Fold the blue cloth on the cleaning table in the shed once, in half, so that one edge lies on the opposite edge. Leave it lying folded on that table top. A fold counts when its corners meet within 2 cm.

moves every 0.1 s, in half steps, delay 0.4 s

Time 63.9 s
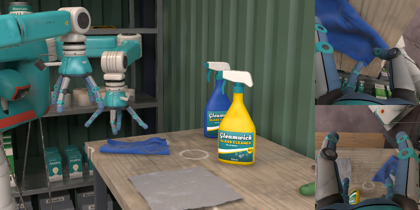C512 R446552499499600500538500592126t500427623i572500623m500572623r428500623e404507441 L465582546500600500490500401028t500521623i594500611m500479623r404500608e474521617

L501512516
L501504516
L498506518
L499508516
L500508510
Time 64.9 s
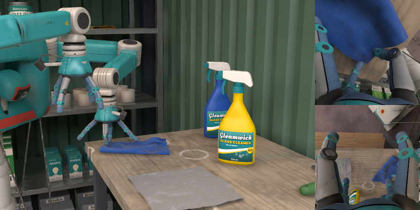C512 R447552499499600500538500592126t500427623i572500623m500572623r428500623e404507441 L459595556500600500495500400028t500521623i594500611m500479623r404500608e473527625

Lm500504500
Lt500495500m500505500
Lt500495500
Lm500505500
Lt500495500m500505500
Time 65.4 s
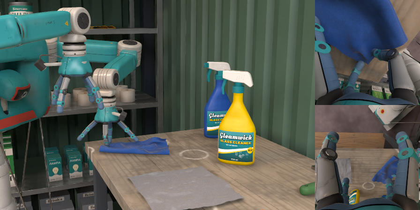C512 R447552499499600500538500592126t500427623i572500623m500572623r428500623e404507441 L459596556500600500495500400022t500517623i595500609m500482623r404500608e472528625

Lt500495500m500505500
Lm500505500
Lt500495500m500505500
Lt500495500m500506500
Lt500495500m500506500
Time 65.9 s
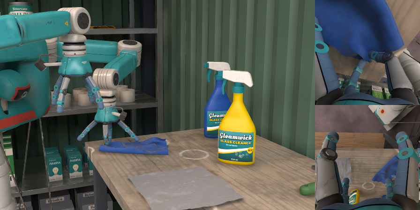C512 R447552499499600500538500592126t500427623i572500623m500572623r428500623e404507441 L459596556500600500495500400009t500511623i596500609m500488623r404500608e472528625

Lt500494500m500508501
Lt500497498m500505497
Lt500485492i498500502m500520488r502500502
Lt500476484i495500504m500533476r505500504
Lt500471478m500540467
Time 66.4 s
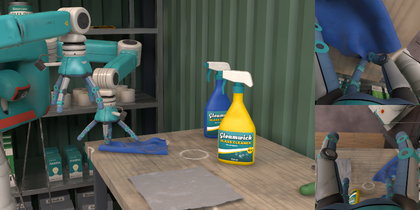C512 R447552499499600500538500592126t500427623i572500623m500572623r428500623e404507441 L459595556500600500495500400002t500507625i596500609m500491625r404500608e473527625

Li495500504r505500504
Li495500504r505500504
Li495500504r505500504
Li494500504r506500504
Li494500504r506500504
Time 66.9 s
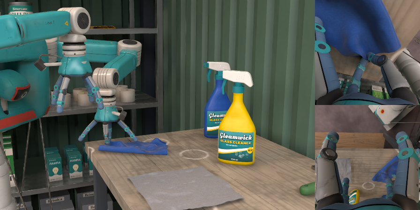C512 R446552499499600500538500592126t500427623i572500623m500572623r428500623e404507441 L459595556500600500495500400000t500506625i592500612m500493626r408500612e473527625

Li495500503r506500504
Li495500503r506500503
Li496500502r505500503
Li496500502
Lr504500502
